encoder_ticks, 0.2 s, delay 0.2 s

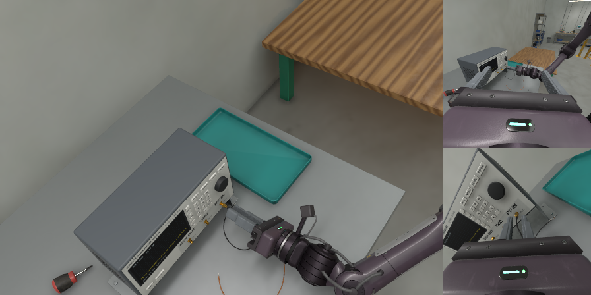R joints 8 31 -61 85 64 -10 -102, 560 -220 88, 99 -17 0, -12 -72 -68, 18. L joints -21 70 7 117 -32 48 -135, 418 174 299, 21 -98 -7, -98 -21 -5, 110. Torso joints 837. Base. Camera 279 138 906, 38 -49 -78, -87 -47 -13
2141,2404,1358,3011,2775,1940,892,18,1809,2841,2130,3378,1686,2590,511,110,837,0,0,2048

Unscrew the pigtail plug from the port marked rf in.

2074,2357,1479,3019,2702,2007,1420,18,1811,2841,2127,3377,1686,2590,510,110,838,0,0,2048
